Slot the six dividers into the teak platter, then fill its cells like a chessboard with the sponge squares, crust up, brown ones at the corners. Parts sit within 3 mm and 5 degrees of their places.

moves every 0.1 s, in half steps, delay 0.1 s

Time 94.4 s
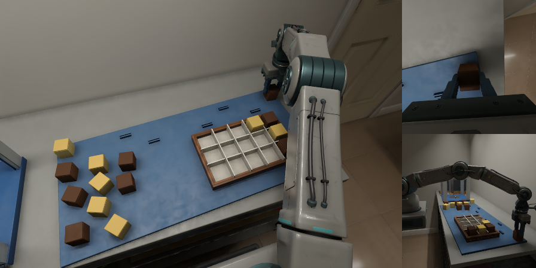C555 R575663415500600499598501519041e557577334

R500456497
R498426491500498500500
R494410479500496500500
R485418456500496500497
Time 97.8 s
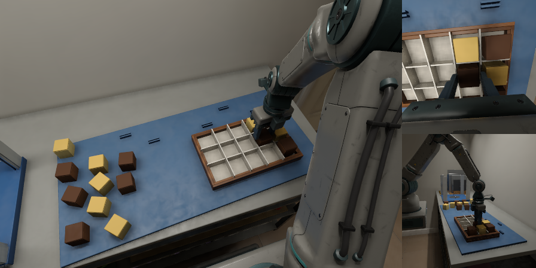C555 R556655358499600499594501533047e548528303

R456424471500490500500
R428454453500484500500
R408480444500482500500
R402492440500482500500
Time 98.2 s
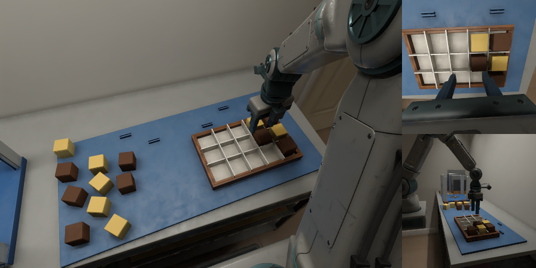C555 R547640352500600500592500540054e544519290

R404500439500482500500
R404500439498482501500
R402500440498482501500
R401500439500482500500
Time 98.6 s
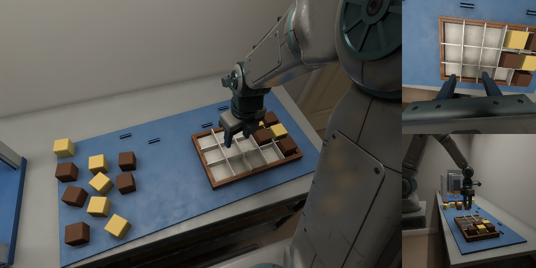C555 R527639339500600500586500551054e536514282

R403500438500482500500
R404500439500482500500
R405500441498482501500
R402500440498482501500
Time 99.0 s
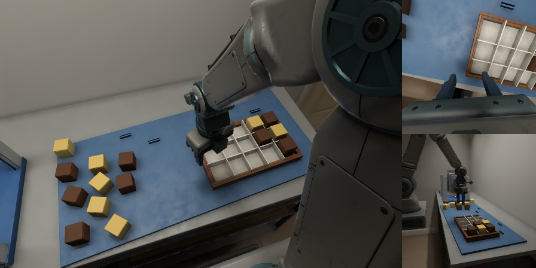C555 R507639327501600500578499562054e530512276

R401498439500482500500
R403500438500482500500
R404500439498482501500
R404500439498482501500
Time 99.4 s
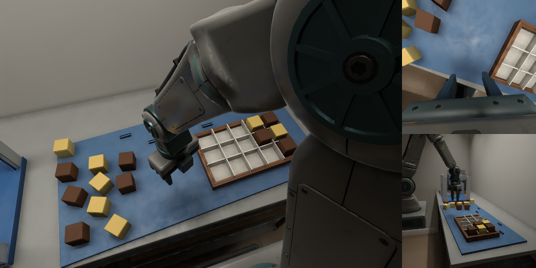C555 R487639314501600500569499572054e523512272

R404500439500482500500
R403500438500482500500
R404506439498482501500
R408516441498482501500
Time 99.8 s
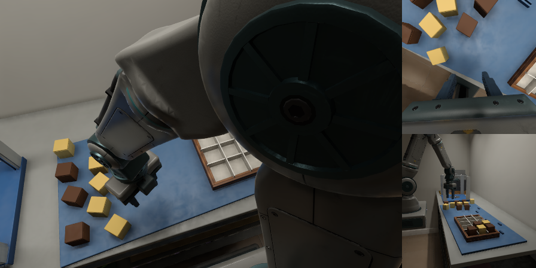C555 R467639301501600500559499580054e515513271

R420542449500482500500
R436564459500484500500
R461568475501486502500
R484556490500490503500
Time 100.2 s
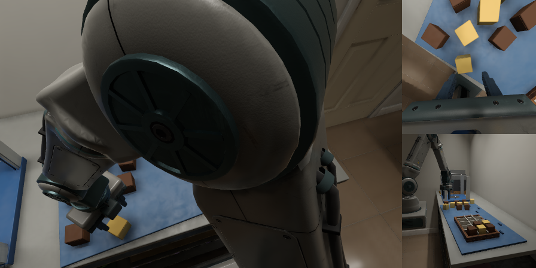C555 R450646290502600500549499587054e502519275

R497530497
hold
R500500500500500500500
hold
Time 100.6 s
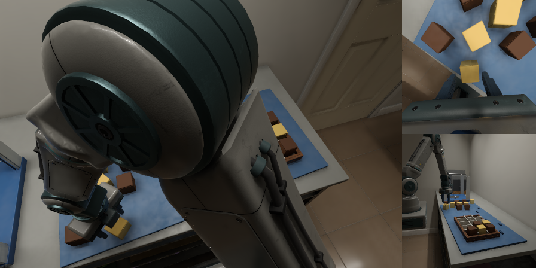C555 R448654289501600500545500589054e496523277

R501504502500500500497
R504520502
R506536501500500500497
R504540502
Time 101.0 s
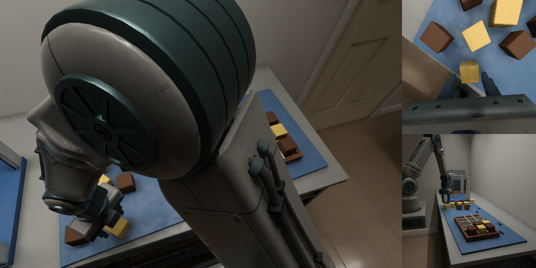C555 R448656289500600500545500589051e495524278

R501534502500500500497
R500520500
R500508500500500500497
hold
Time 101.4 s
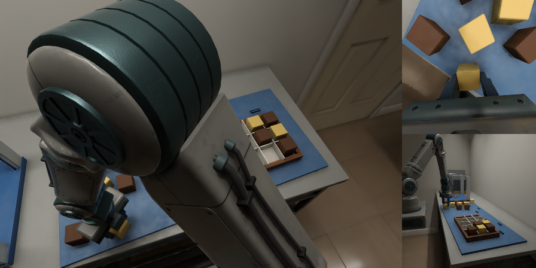C555 R448663289501600500545500589045e491527280

R500500500500500500497
hold
hold
R502478499500500500497
R503452500
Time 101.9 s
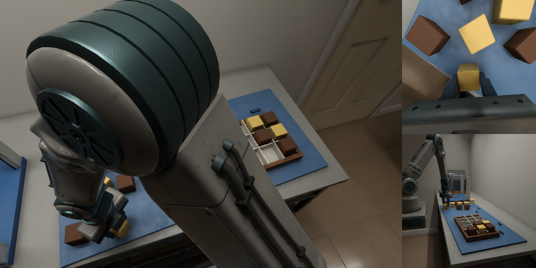C555 R448662289501600500545500589041e490528280

R512422505500506500500
R524408511500512500497
R551420525500516500500
R576446536500518500500
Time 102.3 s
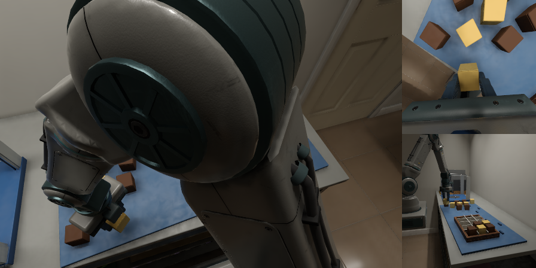C555 R452646291501600500550500587039e501520275

R593474548500518500500
R600492550500518500500
R603500550500518500497
R603500550499520498500
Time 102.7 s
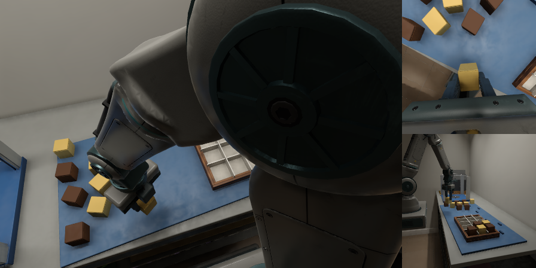C555 R471641300500600500561500579039e515513272

R603498550500520500500
R603500550500518500500
R603500550502518499500
R604500552500518497500
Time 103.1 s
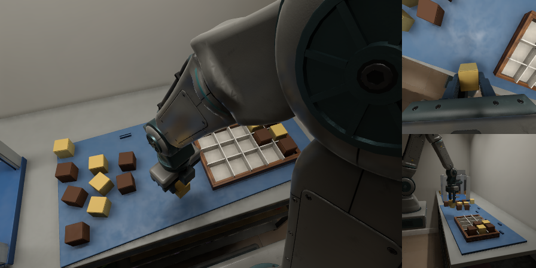C555 R490641309500600499570501572038e525511271

R604500552500518500500
R603500550500520500500
R603500550502520499500
R603498550502518499500
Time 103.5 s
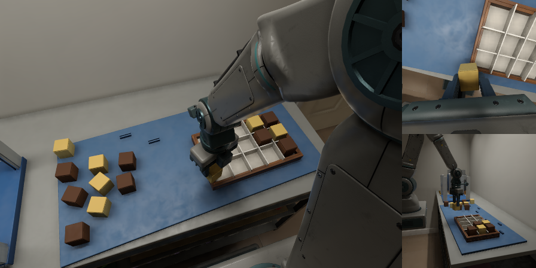C555 R514641321500600499580501560038e532511273

R605500549500518500500
R605500549499518498500
R603500550500520497500
R603500550502520499500
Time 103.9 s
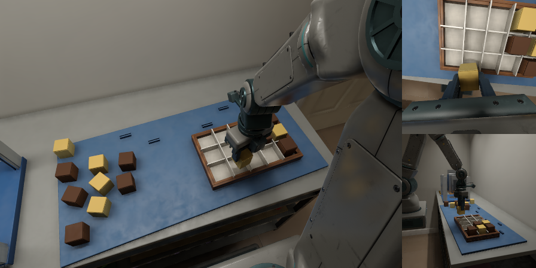C555 R533641330499600499586501550038e538513278

R602502549500518500500
R598506547500518500500
R576514536502514499500
R550520524502510499500
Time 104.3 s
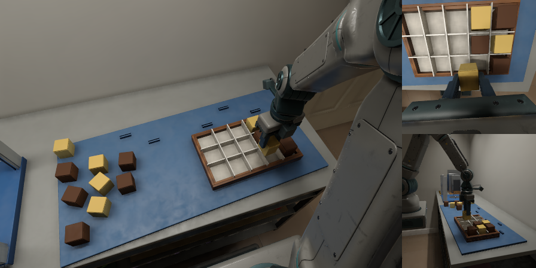C555 R556642342499600499593501537038e546516285

R523516512
R507506505
hold
hold
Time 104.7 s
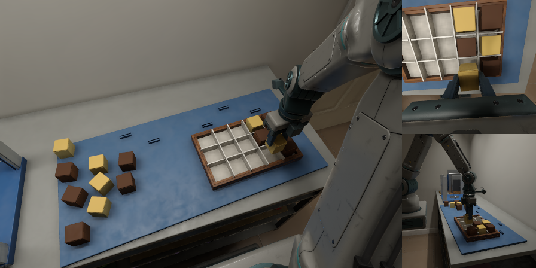C555 R560645344499600500594501534038e549518289

R500520500
R502540499
R502556499
R500556500
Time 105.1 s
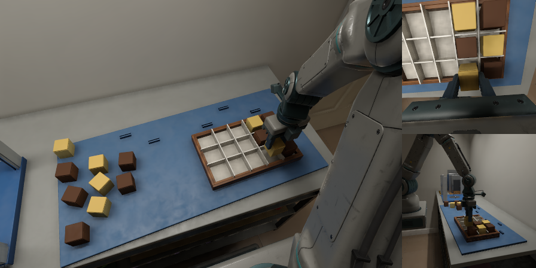C555 R561650344500600500594500534038e549520292

R500546500
R500530500500502500509
R500514500
R500504500500500500500
